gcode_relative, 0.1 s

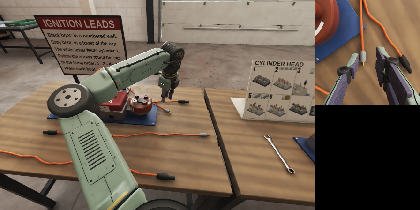R 777 24 95, 18 6 -98, 82 -55 12, 31. Base. Camera 240 9 501, 76 8 -65, 11 -99 0

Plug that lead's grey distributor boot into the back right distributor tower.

G91 G1 X-0.6 Y-0.2 Z-7.8 A-0.8 B2.4 C0.1 S31.2
